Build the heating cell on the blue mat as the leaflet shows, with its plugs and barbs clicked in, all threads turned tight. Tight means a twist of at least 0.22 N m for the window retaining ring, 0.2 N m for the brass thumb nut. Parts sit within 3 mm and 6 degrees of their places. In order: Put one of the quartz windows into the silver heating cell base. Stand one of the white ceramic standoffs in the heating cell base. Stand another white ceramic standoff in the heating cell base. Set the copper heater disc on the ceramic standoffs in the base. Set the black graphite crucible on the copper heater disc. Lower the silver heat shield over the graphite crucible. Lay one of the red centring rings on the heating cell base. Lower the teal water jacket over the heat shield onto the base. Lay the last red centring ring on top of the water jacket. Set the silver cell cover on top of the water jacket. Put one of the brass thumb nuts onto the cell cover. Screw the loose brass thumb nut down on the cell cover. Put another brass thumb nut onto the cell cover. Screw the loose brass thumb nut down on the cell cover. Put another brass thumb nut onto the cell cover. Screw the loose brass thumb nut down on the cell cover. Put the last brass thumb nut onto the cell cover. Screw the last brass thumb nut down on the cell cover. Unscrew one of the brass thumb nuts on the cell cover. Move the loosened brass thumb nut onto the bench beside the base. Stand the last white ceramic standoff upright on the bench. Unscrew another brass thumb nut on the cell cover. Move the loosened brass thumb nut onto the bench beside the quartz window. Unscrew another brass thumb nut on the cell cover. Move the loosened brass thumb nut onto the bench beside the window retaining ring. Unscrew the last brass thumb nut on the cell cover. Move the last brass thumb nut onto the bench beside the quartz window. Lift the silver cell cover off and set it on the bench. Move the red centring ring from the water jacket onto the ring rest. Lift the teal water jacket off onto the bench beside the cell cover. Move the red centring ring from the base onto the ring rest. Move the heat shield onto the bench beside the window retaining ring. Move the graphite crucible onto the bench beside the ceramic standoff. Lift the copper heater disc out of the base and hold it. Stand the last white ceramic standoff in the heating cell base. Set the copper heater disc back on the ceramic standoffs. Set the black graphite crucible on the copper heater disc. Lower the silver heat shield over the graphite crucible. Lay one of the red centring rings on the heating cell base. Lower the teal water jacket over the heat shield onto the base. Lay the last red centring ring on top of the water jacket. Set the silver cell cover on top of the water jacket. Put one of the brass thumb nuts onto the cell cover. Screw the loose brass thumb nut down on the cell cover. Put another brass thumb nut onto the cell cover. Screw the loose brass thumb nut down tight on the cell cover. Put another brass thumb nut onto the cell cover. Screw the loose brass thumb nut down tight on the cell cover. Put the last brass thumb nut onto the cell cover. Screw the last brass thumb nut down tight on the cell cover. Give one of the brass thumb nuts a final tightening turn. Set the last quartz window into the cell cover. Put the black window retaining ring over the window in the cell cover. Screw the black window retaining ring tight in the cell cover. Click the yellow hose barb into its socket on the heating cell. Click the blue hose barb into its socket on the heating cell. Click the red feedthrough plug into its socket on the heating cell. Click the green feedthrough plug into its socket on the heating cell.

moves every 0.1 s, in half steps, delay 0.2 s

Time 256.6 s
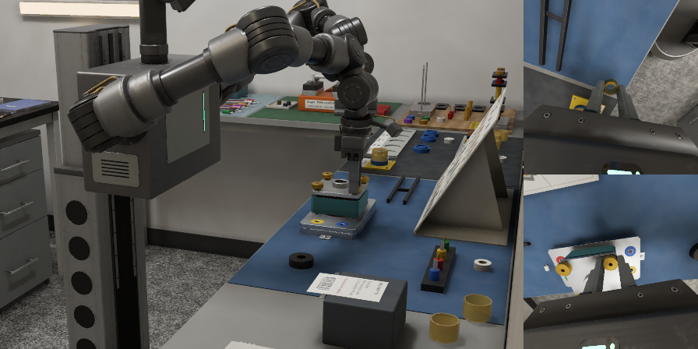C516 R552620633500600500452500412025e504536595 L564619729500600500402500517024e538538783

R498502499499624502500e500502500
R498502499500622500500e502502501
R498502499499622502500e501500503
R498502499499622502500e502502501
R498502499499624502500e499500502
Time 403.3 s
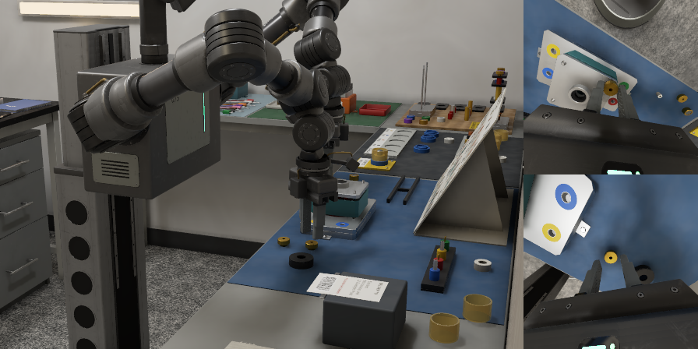C516 R527635602500600500550500413035e490535562 L540620660500600500507500600025e540518714

L500498500500388500500e508508506
L500498500500388500500
L500498500500386500500
L500498500501386498500e509508504
L500498500499388497500
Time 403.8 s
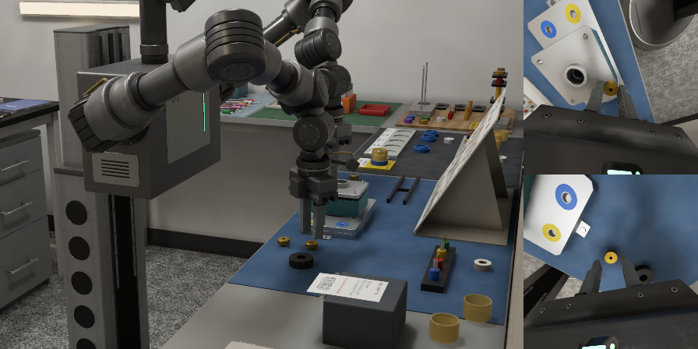C516 R527635603500600500550500413035e490535562 L540620660500600501430499572025e543521715

L500498500499386497500
L500498500500386500500e507508505
L500498500500386500500
L500498500500386500500
L500498500500386500500
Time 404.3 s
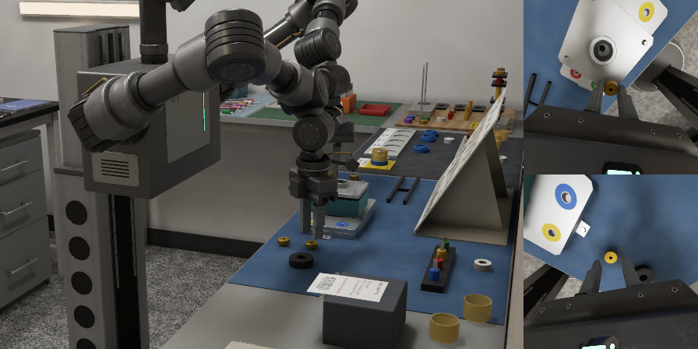C516 R527635603500600500550500413035e490535562 L540620660500600501403500477024e545523716

L500498500501386498500e504508500
L500498500501386498500
L500498500501386498500e504506502
L502498501500384500500
L502498501500386500500
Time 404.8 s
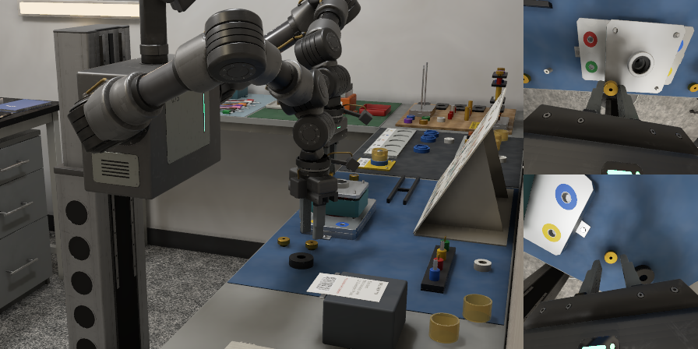C516 R527635602500600500550500413035e490535562 L540620660500600501469500405024e547526717

L502498501501386498500e506508500
L502498501501386498500
L502498501501386498500
R500500500 L502498501501388498500e504506500
L502498501501388498500
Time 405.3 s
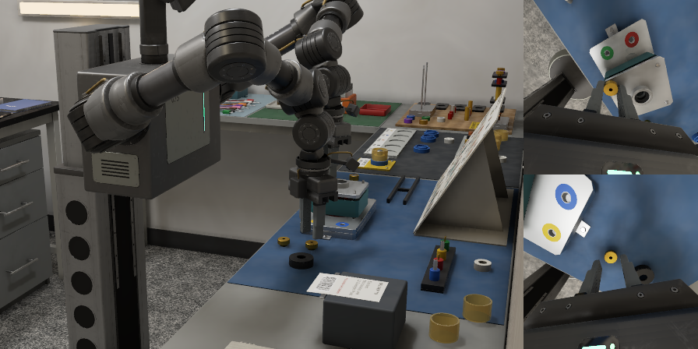C516 R527635602500600500550500413035e490535562 L540620660500600500567500426024e550530717

L502498501501386498500
L500498500500386500500e504508502
L500498500500384500500
L500498500500394500500
L500498500501430498500
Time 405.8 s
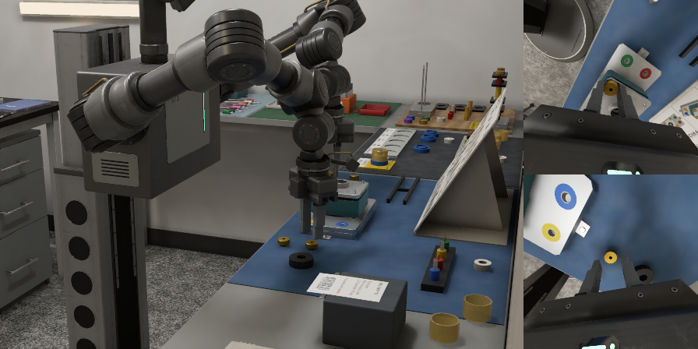C516 R527635602500600500550500413035e490535562 L540620660500600501598500519024e551532717

L500498500501472498510
hold
L500500500500510500500
L500500500500550500500e495490502
L500500500500590500500
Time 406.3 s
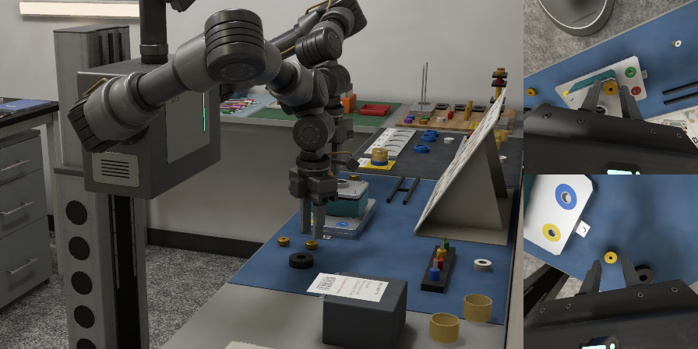C516 R527635602500600500550500413035e490535562 L540620660500600501582499557034e552533717

L499500502500610500500
L497500501499614502500e494488500
L500500500499614502500
L500500500500614500500
L500500500500614500500
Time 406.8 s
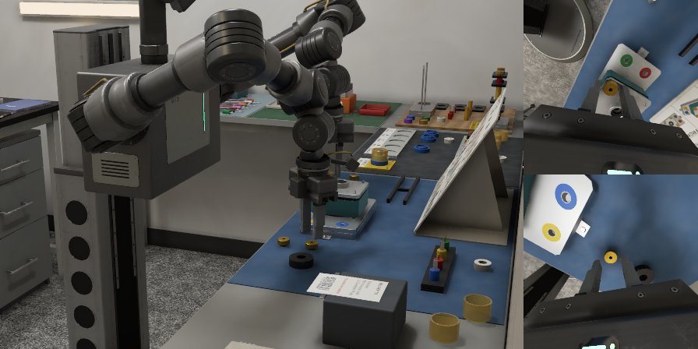C516 R527635602500600500550500413035e490535562 L540620660500600500597500477034e550530717

L500498500500614500500e490486498
L500498500500614500500
L500500500500614500500
L500500500500614500500e492486499
L500500500500614500500
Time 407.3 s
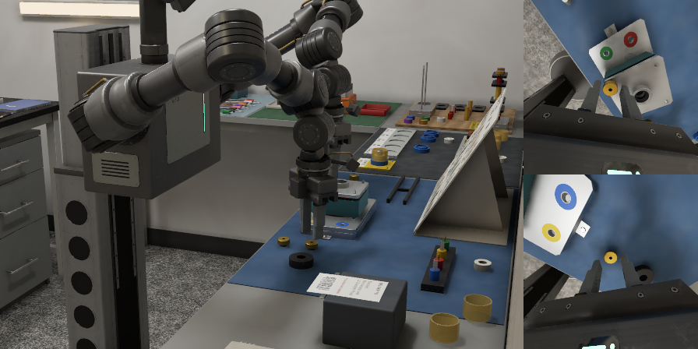C516 R527635602500600500550500413035e490535562 L540620660500600500529500404034e548528717

L500500500500614500500
L500500500500612500500
L500498500500614500500e490486498
L499498502500614500500
L497500501499614502500
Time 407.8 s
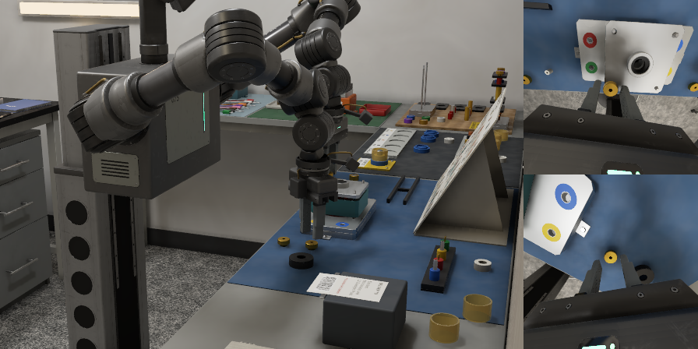C516 R527635602500600500550500413035e490535562 L540620660500600501433501426034e546524716

L500500500499612502500e490488498
L500500500500614500500
L500498500500614500500
L500500500500612500500
L500500500500612500500e489486495
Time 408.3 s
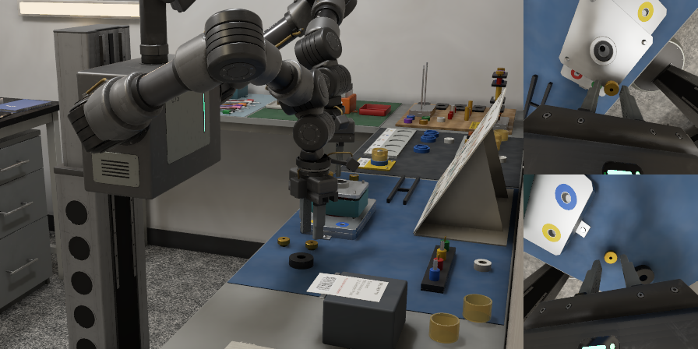C516 R527635602500600500550500413035e490535562 L540620660500600500402500520034e544521716

L500500500500614500500
L500500500500614500500
L500500500500612500500
L500500500500606500487e489486495
L500498500502572501500
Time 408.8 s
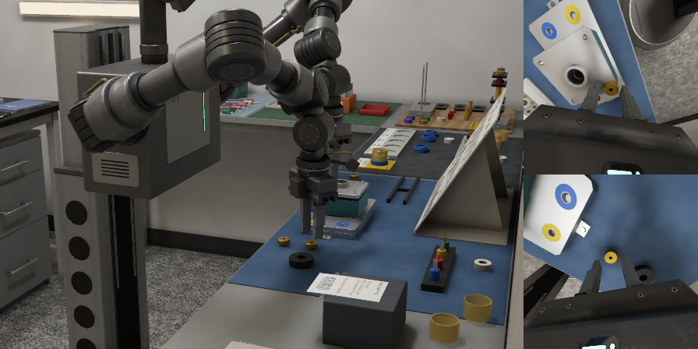C516 R527635602500600500550500413035e490535562 L540620660500600500466500594034e542519715

L500498500502532501500
L500500500
hold
hold
L500500500500500500495
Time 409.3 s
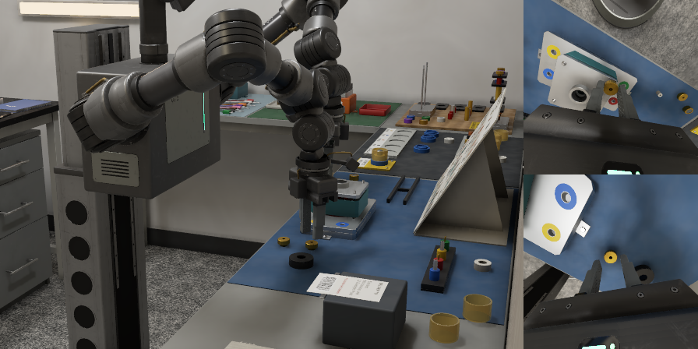C516 R527635602500600500550500413035e490535562 L540620660500600501509499600025e540517714

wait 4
L500502500
hold
hold
L500502500500454500500
L500502500498408499500
L500502500498388499500
L500502500500386500500e507510503
L500502500500386500500
L500502500500384500500
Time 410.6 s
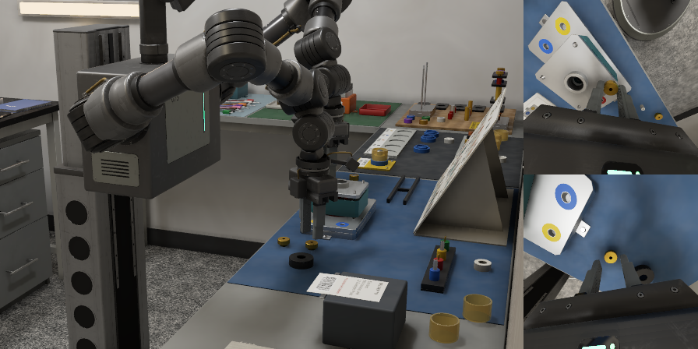C516 R527635603500600500550500413035e490535562 L540620660500600500449500586024e542520715

L500502500500384500500
L500502500500386500500e507508503
L500502500501386498500
L500502500501384498500
L500502500501386498500
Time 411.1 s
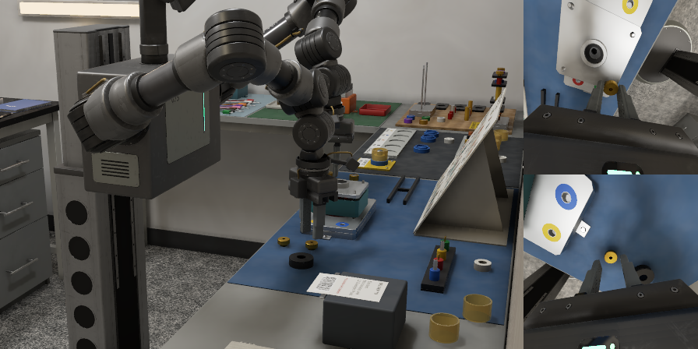C516 R527635603500600500550500413035e490535562 L540620660500600500400500500024e545522716

L500502500500384500500e508510501
L500500500500386500500
L500500500501386498500
L502500501501386498500
L502500501500386500500e506510502
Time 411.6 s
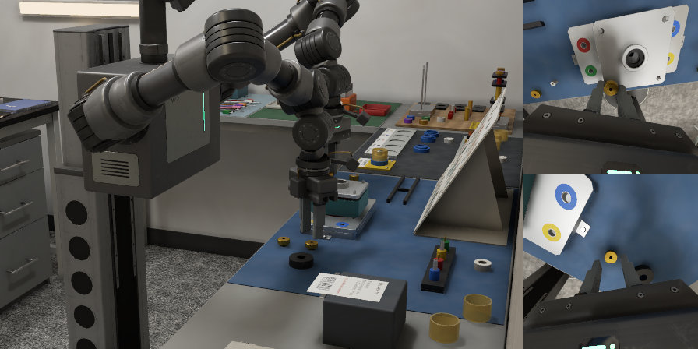C516 R527635602500600500550500413035e490535562 L540620660500600500449500414024e547525717

L502500501500386500500
L502500501501386498500
L502500501501386498500
L502500501501386498500e504508500
L502500501501386498500
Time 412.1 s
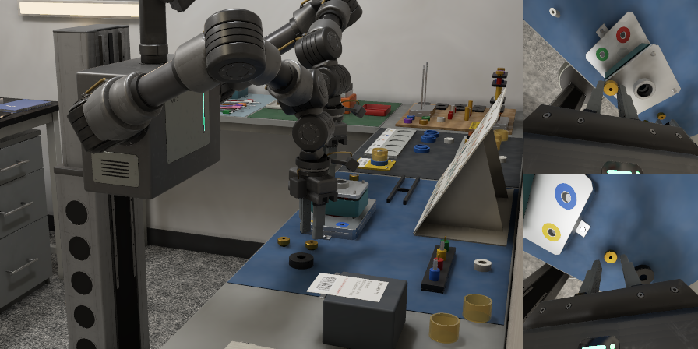C516 R527635602500600500550500413035e490535562 L540620660500600500548500412024e549529717

L502500501501386498500
L502500501500388500500e506508502
L502500501500386500500
L502500501500386500500
L500500500501392498500e506508502
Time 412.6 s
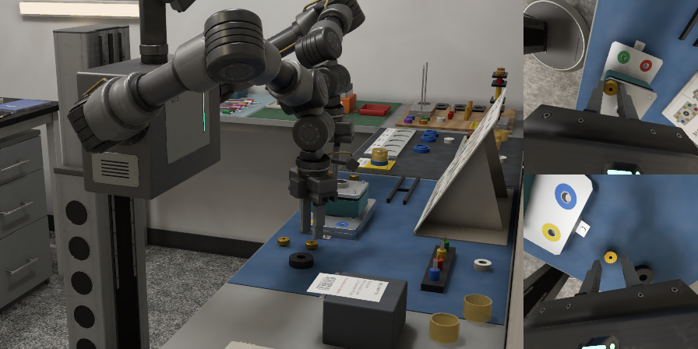C516 R527635602500600500550500413035e490535562 L540620660500600500600500496024e551531717

L500500500501430498500
L499500502500470500510
L499500502500494500500
L499500502500510500500
L500500500500550500500
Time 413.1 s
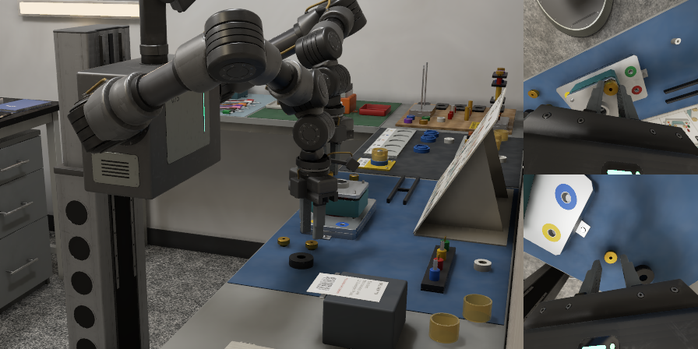C516 R527635602500600500550500413035e490535562 L540620660500600500583500556024e551533718

L500500500500590500500e494488498
L500500500500610500500
L500500500500614500500
L500500500500612500500e492490499
L500500500500614500500
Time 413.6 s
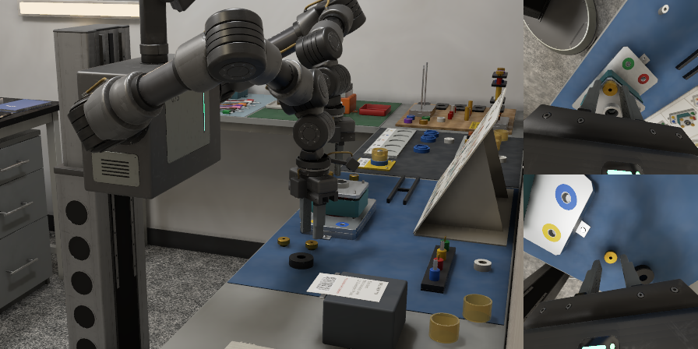C516 R527635602500600500550500413035e490535562 L540620660500600500600500495034e550531717

L498498499500614500500
L500500500500612500500e492486499
L500500500500614500500
L500500500500616500500
L500500500500614500500
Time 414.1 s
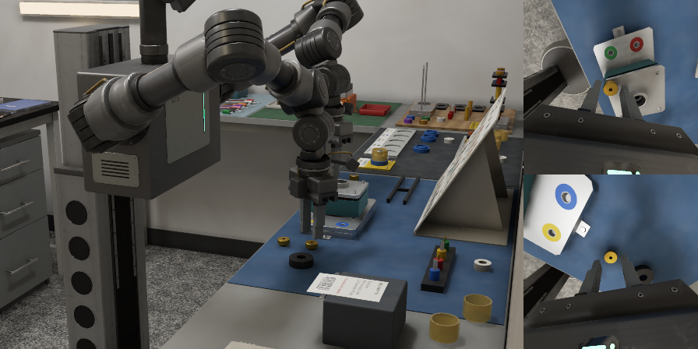C516 R527635602500600500550500413035e490535562 L540620660500600500547500412034e548528717

L500500500500614500500e492486499
L500500500500612500500
L499498502500612500500
L500498500500612500500e490488498
L500500500500612500500
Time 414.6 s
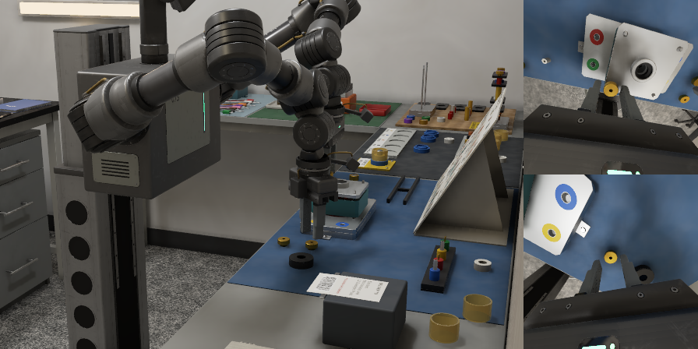C516 R527635602500600500550500413035e490535562 L540620660500600500448500415034e547525717

L498500499502614501500
L500500500502614501500e491486496
L500500500499614502500
L500500500499614502500
L499500502500612500500e490488498
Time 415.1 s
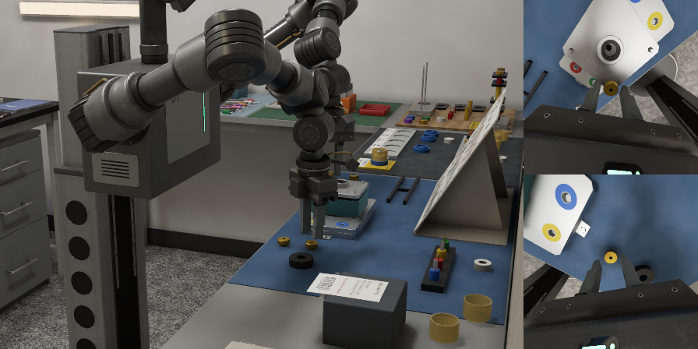C516 R527635602500600500550500413035e490535562 L540620660500600501400500501034e544522716

L500500500500614500500
L498498499500612500500
L500498500500614500500e489488495
L500500500500614500500
L500500500500606500487
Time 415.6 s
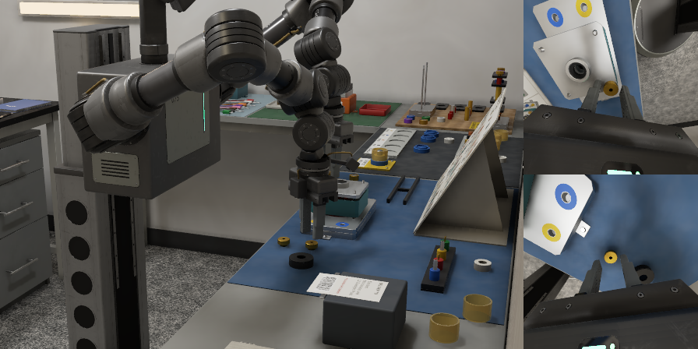C516 R527635602500600500550500413035e490535562 L540620660500600500449500586034e542519715

L500500500500570500500
L500500500500530500500
hold
hold
hold
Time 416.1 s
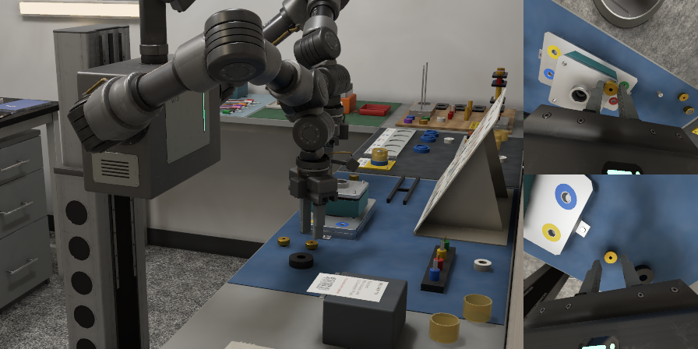C516 R527635602500600500550500413035e490535562 L540620660500600500511500599025e541518715

L500500500502500501495
hold
L500500500500500500500
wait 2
L500500500500454500500e500500500
L500500500500408500500
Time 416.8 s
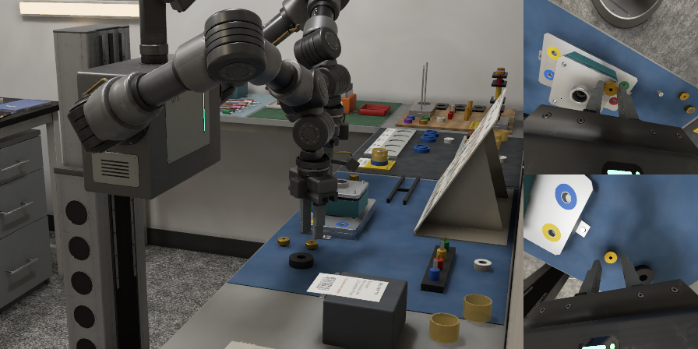C516 R527635602500600500550500413035e490535562 L540620660500600500511500599025e541518714

L500500500500388500500
L500500500500388500500e509510504
L500500500500386500500
L500500500501386498500
L500500500501386498500
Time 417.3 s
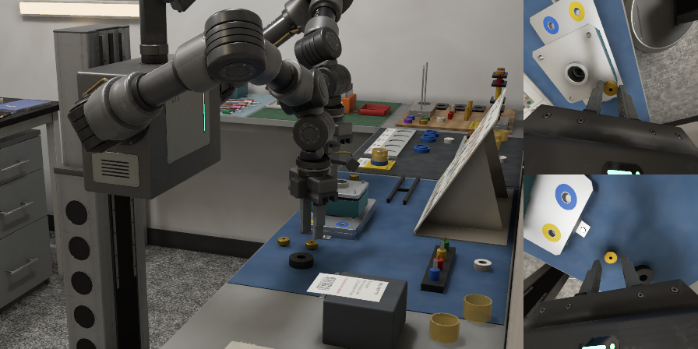C516 R527635602500600500550500413035e490535562 L540620660500600500426499567025e543520715

L500500500500386500500e507508503
L500500500498386499500
L500500500499386497500
L500500500501386498500
L500500500500386500500e504508500
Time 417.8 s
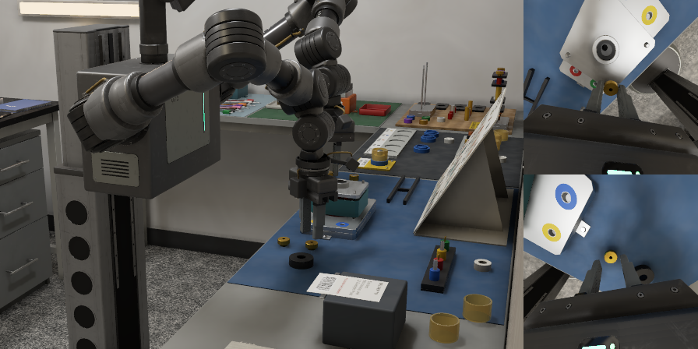C516 R527635602500600500550500413035e490535562 L540620660500600500404500471025e545523716

L500500500500386500500
L500500500501386498500
L502500501500386500500
L502500501500386500500e506508502
L502500501501386498500
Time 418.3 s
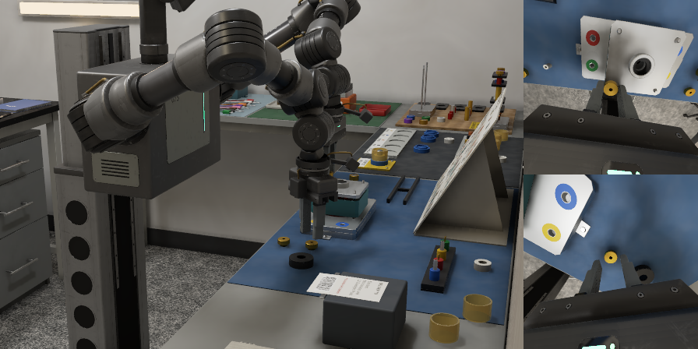C516 R527635602500600500550500413035e490535562 L540619660500600500475500403025e548526717

L502500501501386498500
L502500501500386500500
L502500501500386500500e504508500
L502500501501388498500
L500500500501388498500
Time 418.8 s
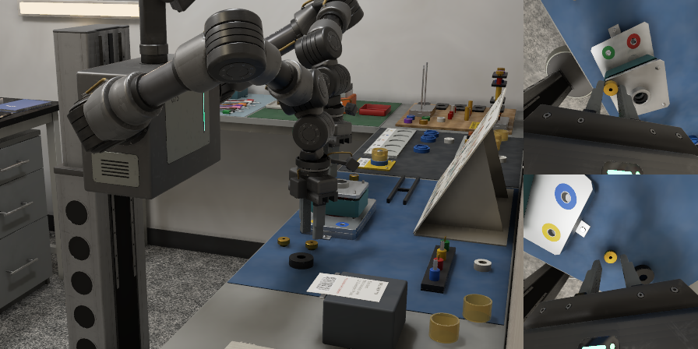C516 R527635602500600500550500413035e490535562 L540619660500600500572500430025e549529717

L500500500500388500500
L501500498500386500500e504508500
L501500498500386500500
L501498498498392499500
L501500498498428499500
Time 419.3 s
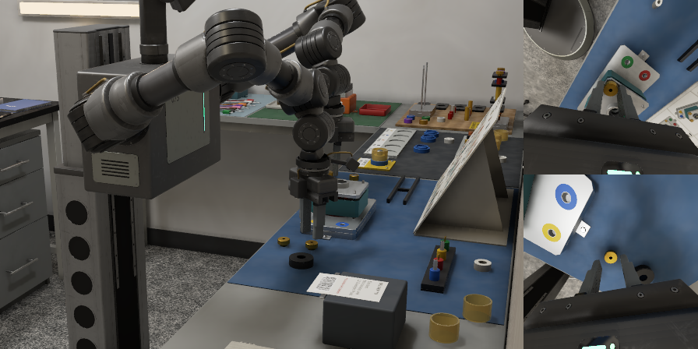C516 R527635603500600500550500413035e490535562 L540619660500600501597500524024e551532717

L501500498500470500510
L501500498500494500500
L501500498500510500500
L500500500500550500500e493488501
L500498500500590500500
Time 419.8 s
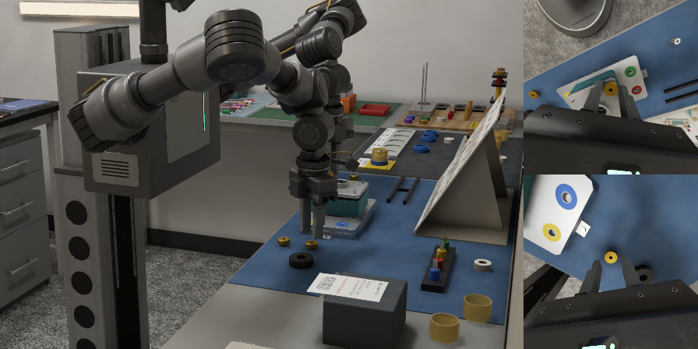C516 R527635602500600500550500413035e490535562 L540619660500600501585500552034e552533717

L499498502500610500500
L500500500500614500500
L500500500500614500500e494486500
L500500500500614500500
L500500500500614500500
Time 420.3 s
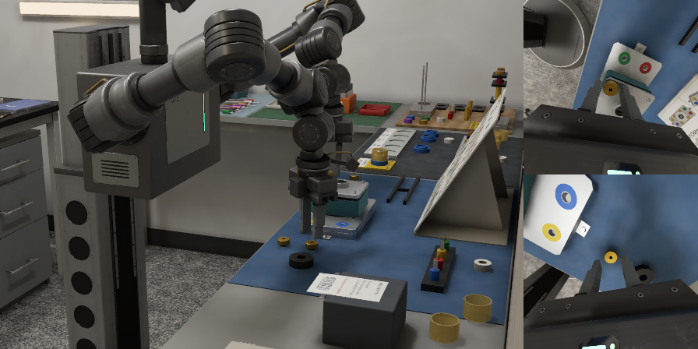C516 R527635602500600500550500413035e490535562 L540619660500600501593500463034e550530717

L500500500500614500500e492488499
L500500500500612500500
L498500499500614500500
L500500500500614500500e492488499
L500498500500614500500
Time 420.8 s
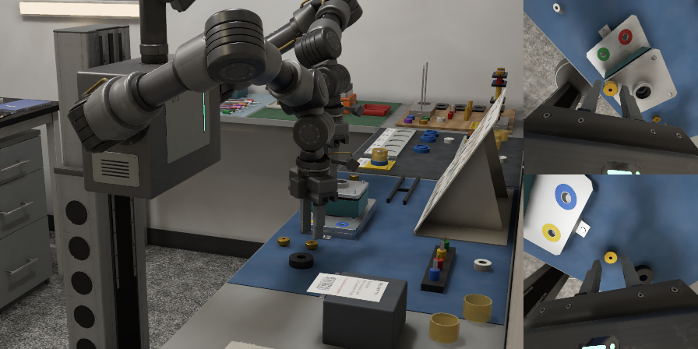C516 R527635602500600500550500413035e490535562 L540619660500600500515500401034e548527717

L499498502500614500500
L499500502502614501500e492488499
L500500500502612501500
L500500500500614500500
L500500500499614502500e492488499
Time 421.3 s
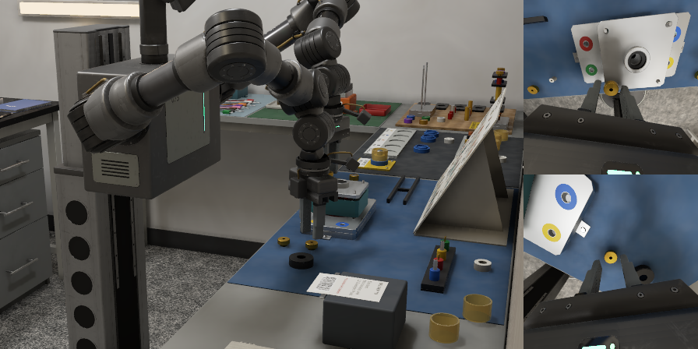C516 R527635603500600500550500413035e490535562 L540619660500600501423501436034e546524716

L500500500499614502500
L500498500500614500500
L498500499500614500500e489488495
L500500500500612500500
L500500500500612500500
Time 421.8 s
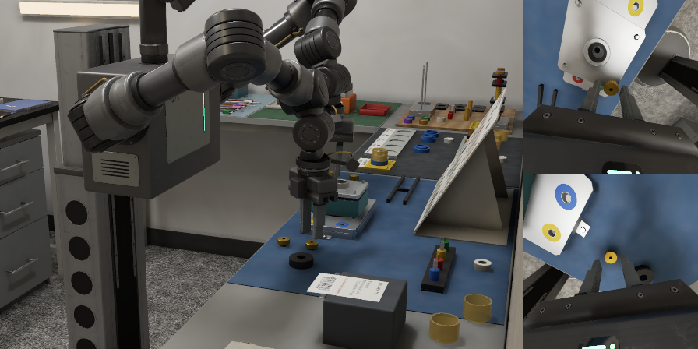C516 R527635602500600500550500413035e490535562 L540619660500600500406500534034e544521716

L500498500500614500500e489488495
L500500500502614501500
L500500500500614500500
L500500500500606500487e490488498
L499500502500570500500
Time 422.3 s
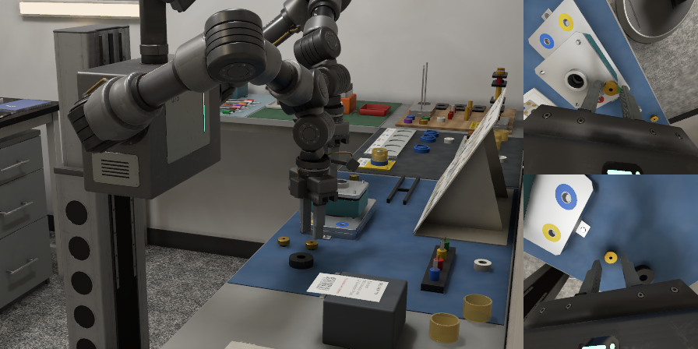C516 R527635602500600500550500413035e490535562 L540619660500600500480500598034e541518715

L500498500500530500500
hold
hold
L500500500500500500495
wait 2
L500500500500454500500
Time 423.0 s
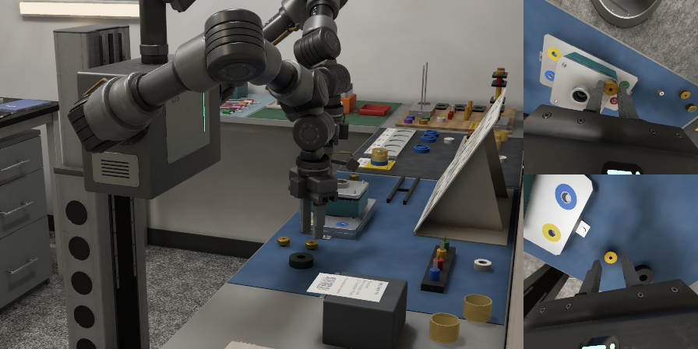C516 R527635602500600500550500413035e490535562 L540619660500600500513500599025e540517714

L500498500500408500500
L500498500500386500500e509510504
L500498500500388500500
L500498500500386500500
L500498500500386500500e507508503
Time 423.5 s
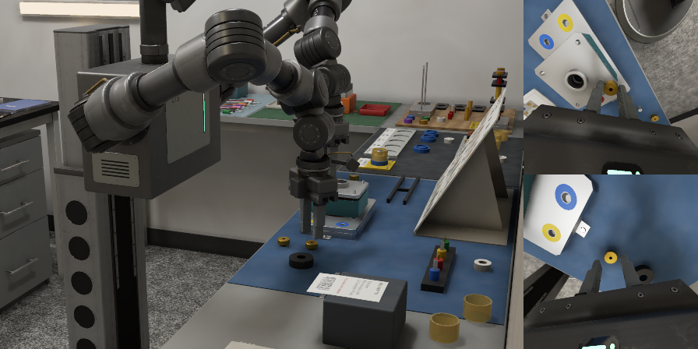C516 R527635602500600500550500413035e490535562 L540619660500600501443500582025e542519715

L500498500500386500500
L500498500501386498500
L500498500501388498500
L500498500498386499500e506508502
L500498500498384499500
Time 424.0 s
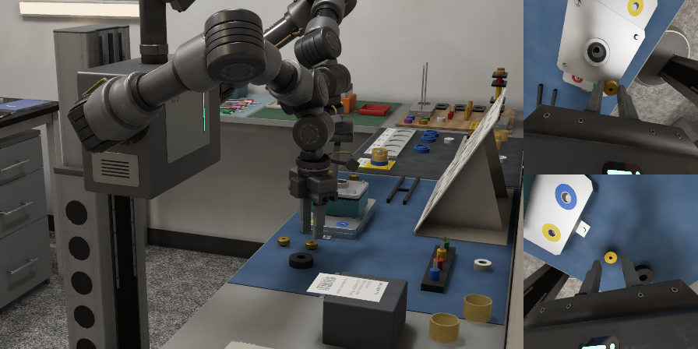C516 R527635602500600500550500413035e490535562 L540619660500600501400500494025e545523716

L500498500501386498500
L500498500501388498500
L500498500501388498500e504508500
L502498501500386500500
L502498501500386500500
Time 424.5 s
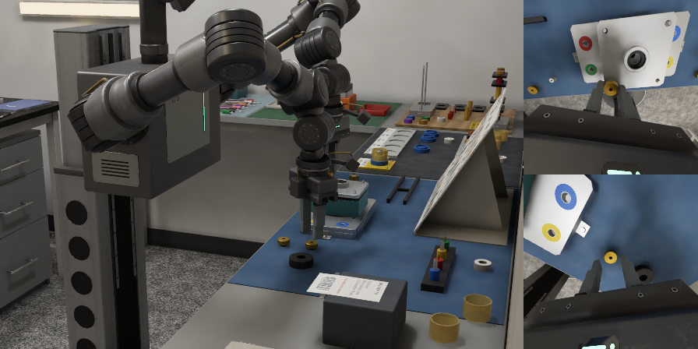C516 R527635602500600500550500413035e490535562 L540619660500600500455500411025e547525717

L502498501501386498500e504506500
L500498500501386498500
L500498500501386498500
L500498500500386500500e504508502
L500498500500386500500
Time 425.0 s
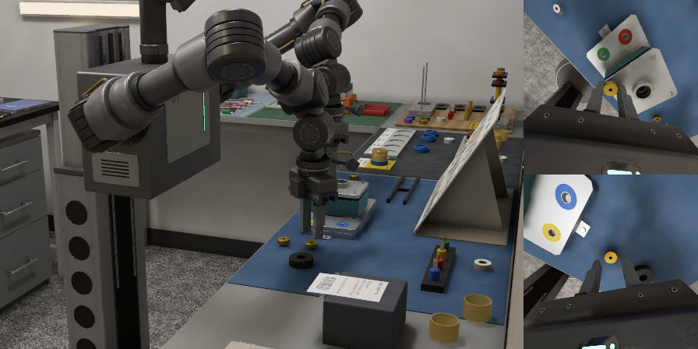C516 R527635602500600500550500413035e490535562 L540619660500600501554500416024e549528717

L500500500500386500500
L500500500500386500500e506510500
L500500500500386500500
L500500500500388500500
L500500500500392500500e504508500
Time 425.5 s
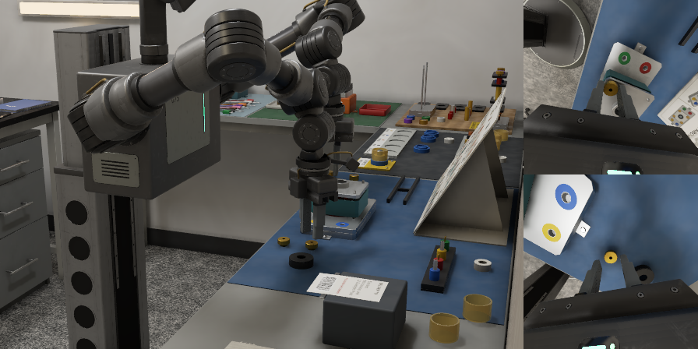C516 R527635602500600500550500413035e490535562 L540619660500600501600500503024e550531718

L500500500500430500500
L500498500501472498500
hold
L500500500500498500500
hold
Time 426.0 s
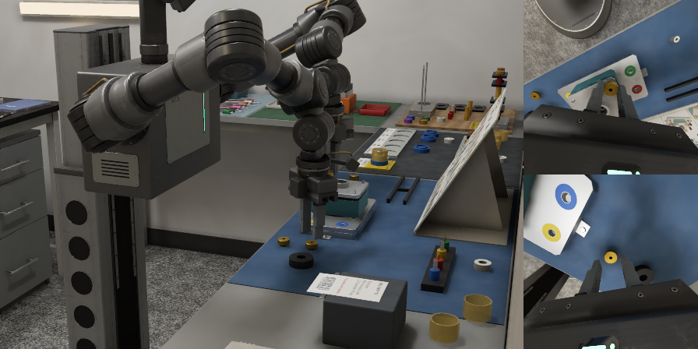C516 R527635602500600500550500413035e490535562 L540619660500600501585499553024e551532717

hold
L500498500
L500494500
L500490500
L500488500
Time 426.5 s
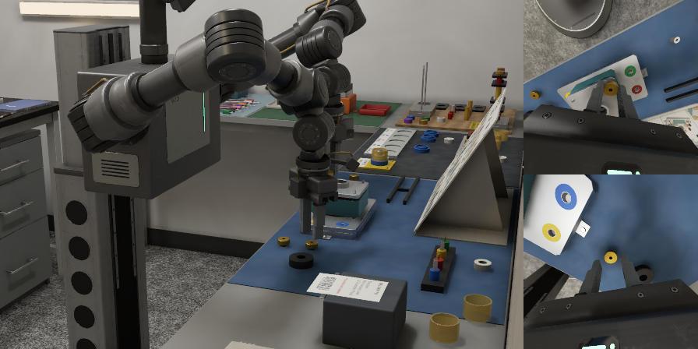C516 R527635602500600500550500413035e490535562 L540619660500600501585500553024e551532718

L500488500e490482502
L500492500
hold
hold
hold
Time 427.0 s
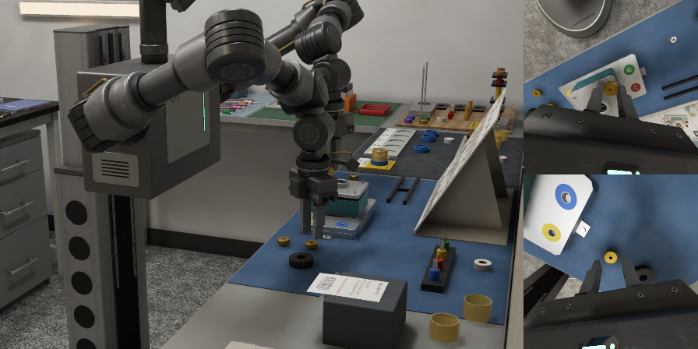C516 R527635602500600500550500413035e490535562 L540616660500600501585500553024e549529718

R500474500 L506480511500510500500
R502448505500502500500 L515466528500524500500
R513428531500508500500 L531478561498550499500
R525426560500514500512 L549502592500572500500
R539444590499520502500 L563516608500582500500e505510604
R549466607499524502500 L565520611500586500500e498510605
